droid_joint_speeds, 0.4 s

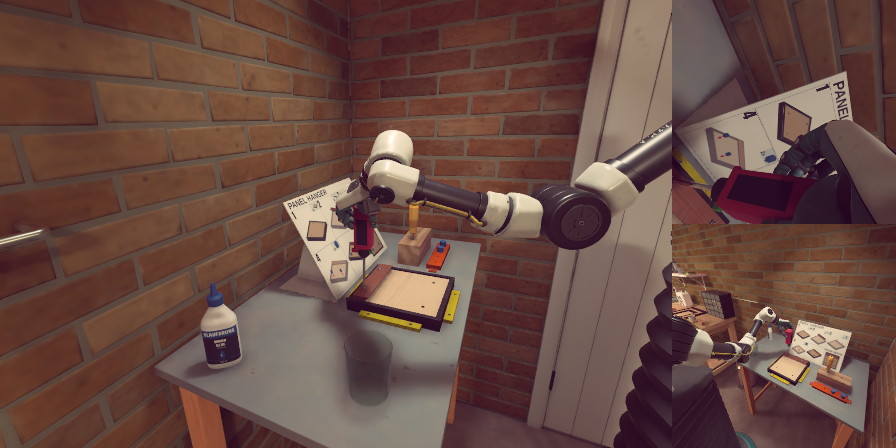R joints 44 -1 65 -40 -79 2, 613 -349 216, -20 -54 -81, 95 -30 -3, 36, tips 13 18 125, 21 68 125, 5 69 124, -12 70 121, -27 70 109. Torso joints 434. Base. Camera 578 384 448, 12 -95 -30, -99 -12 -4

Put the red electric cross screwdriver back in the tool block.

[-0.21, 0.06, 0.45, 0.38, 0.13, -0.60, 0.79, 0.000, 0.000, 0.000, 0.000, -0.004, -0.003, 0.000, 0.000, 0.000, 0.000, 0.000, 0.000, -0.002, -0.002, 0.001, 0.000, 0.000, 0.000, 0.000]
